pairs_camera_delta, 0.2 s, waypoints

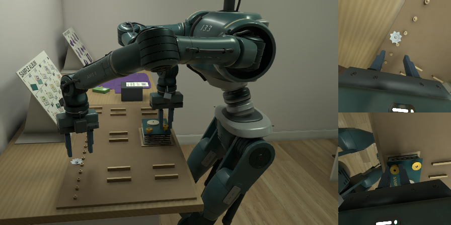R -13 47 1117, -3 93 36, -96 6 -26, 22. L -270 115 933, -4 93 36, 88 -14 45, 50. Base. Camera 527, 3 -93 -36

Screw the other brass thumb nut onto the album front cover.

R: position x=+0 y=+2 z=+1 grip=-8 | base forward=+0 left=+0 turn_left=+0.0
